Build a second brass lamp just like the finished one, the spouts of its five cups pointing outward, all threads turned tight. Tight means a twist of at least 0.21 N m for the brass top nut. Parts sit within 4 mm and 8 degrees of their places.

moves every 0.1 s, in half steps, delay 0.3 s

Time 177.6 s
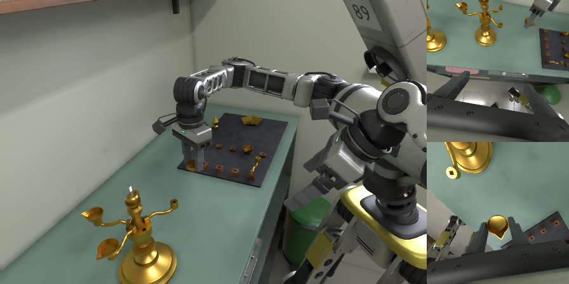C531 R478614407498600500436499577040e508571472 L534586353450582528549500587110e582553269

R477498439500508502500
R484510462500506502500
R492514481
R497512494
R500508498
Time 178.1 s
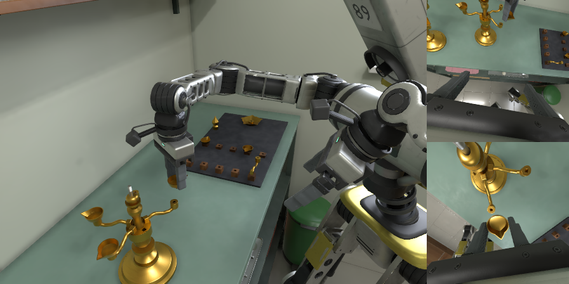C531 R471611388497600500444499583040e502568454 L534586353450582528549500587110e582553269

hold
R500500500
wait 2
R498504496
R497510492500502498500
R497516490502502498500
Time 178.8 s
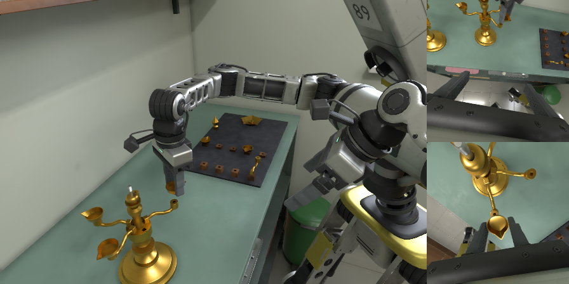C531 R470613386497600499444499583040e501569451 L534586353450582528550500587110e582553269

R497514492
R498512496
R500510498
R500510500
R500510500
